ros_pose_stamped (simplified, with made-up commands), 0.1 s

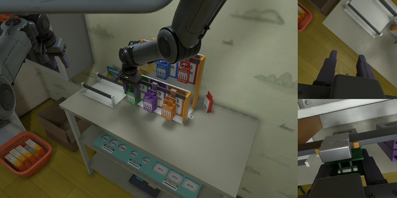R 426 -4 123, 0 0 -100, -52 -85 0, 51. L 366 271 322, 34 0 -94, 0 -100 0, 40. Base. Camera -356 -109 753, 76 2 -65, 2 -100 -1
right_pose: {position: {x: 0.4256, y: -0.0036, z: 0.1227}, orientation: {x: -0.963, y: 0.271, z: 0.002, w: 0.001}}
right_gripper: {position: 0.0507}
left_pose: {position: {x: 0.3659, y: 0.2706, z: 0.3218}, orientation: {x: 0.985, y: 0.000, z: 0.174, w: 0.001}}
left_gripper: {position: 0.0401}
base: {forward: 0.0000, left: 0.0000, turn_left: 0.000}

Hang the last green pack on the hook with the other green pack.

right_pose: {position: {x: 0.4254, y: -0.0034, z: 0.1229}, orientation: {x: -0.963, y: 0.271, z: 0.000, w: -0.002}}
right_gripper: {position: 0.0677}
left_pose: {position: {x: 0.3660, y: 0.2708, z: 0.3220}, orientation: {x: 0.985, y: 0.000, z: 0.174, w: 0.001}}
base: {forward: 0.0001, left: 0.0001, turn_left: 0.000}
